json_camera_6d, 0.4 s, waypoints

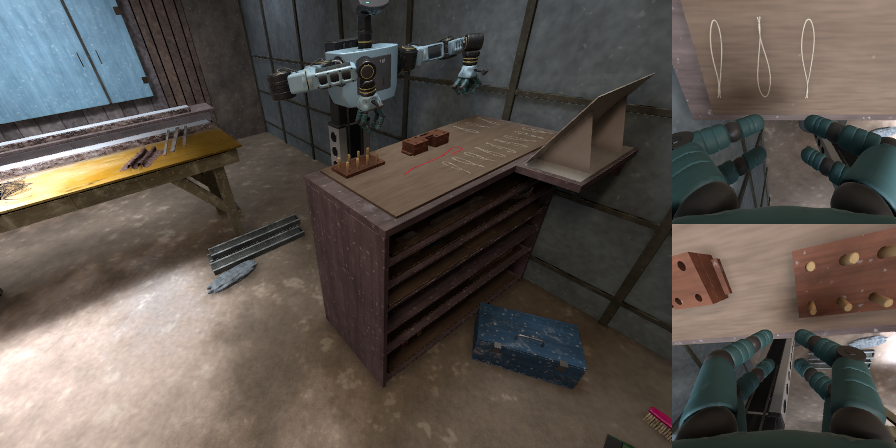R 140 -383 1213, 17 70 69, -88 42 -21, 22, tips 19 -19 131, 19 19 131, -19 19 131, -19 -19 131. L 606 -599 1436, 8 82 57, -83 37 -41, 34, tips 19 25 109, 19 -25 110, -19 -25 110, -19 25 110. Base. Camera 1403, -8 -82 -57
{"right": {"position": [0.140, -0.383, 1.213], "rotation": [0.436, 0.577, -0.691, -0.884, 0.419, -0.208], "gripper": 0.022, "thumb": [0.019, -0.019, 0.131], "index": [0.019, 0.019, 0.131], "middle": [-0.019, 0.019, 0.131], "ring": [-0.019, -0.019, 0.131]}, "left": {"position": [0.606, -0.599, 1.436], "rotation": [0.546, 0.441, -0.712, -0.834, 0.368, -0.412], "gripper": 0.034, "thumb": [0.019, 0.025, 0.109], "index": [0.019, -0.025, 0.110], "middle": [-0.019, -0.025, 0.110], "ring": [-0.019, 0.025, 0.110]}, "base": [0.000, 0.000, 0.000]}

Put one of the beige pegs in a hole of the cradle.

{"right": {"position": [0.107, -0.374, 1.191], "rotation": [0.547, 0.443, -0.710, -0.833, 0.369, -0.412], "gripper": 0.022, "thumb": [0.019, -0.019, 0.132], "index": [0.019, 0.019, 0.131], "middle": [-0.019, 0.019, 0.131], "ring": [-0.019, -0.019, 0.131]}, "left": {"position": [0.606, -0.599, 1.437], "rotation": [0.546, 0.441, -0.712, -0.834, 0.368, -0.411], "gripper": 0.034, "thumb": [0.019, 0.025, 0.110], "index": [0.019, -0.025, 0.110], "middle": [-0.019, -0.025, 0.110], "ring": [-0.019, 0.025, 0.110]}, "base": [0.000, 0.000, 0.000]}
